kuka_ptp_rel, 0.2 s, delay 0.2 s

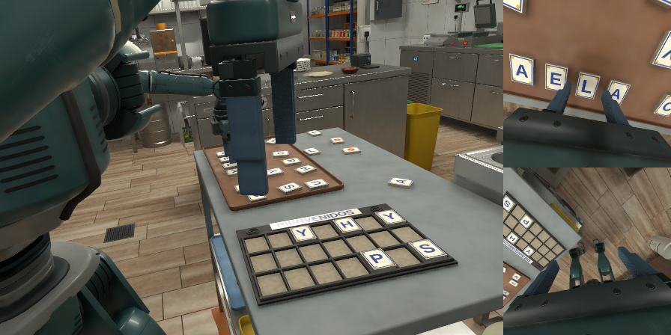R joints 99 21 -67 96 -78 115 -101, 412 -61 302, 0 0 -100, 0 -100 0, 110. L joints 93 132 -104 101 86 -78 2, 96 639 41, -1 0 -100, 54 -84 -1, 56. Torso joints 411. Base. Camera 488 -353 404, -29 89 -36, 96 28 -9

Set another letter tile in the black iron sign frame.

L: PTP_REL {A1 0.22, A2 -0.30, A3 -1.09, A4 -0.46, A5 -0.20, A6 0.90, A7 -0.06}
L: GRIP(51.7)
